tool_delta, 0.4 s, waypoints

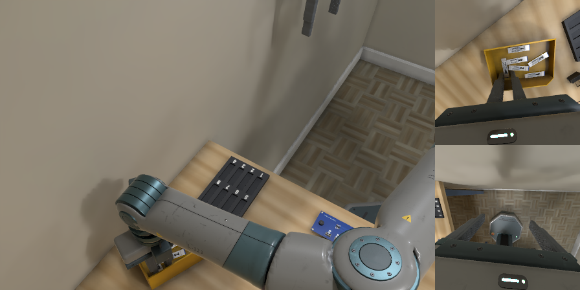R 280 579 926, 0 100 0, 65 0 76, 128. L -117 783 318, -1 100 -1, 85 1 53, 19. Camera 811, 0 77 64, 100 0 0

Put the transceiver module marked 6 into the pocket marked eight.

R500500500500500500500 L497498500500500500500
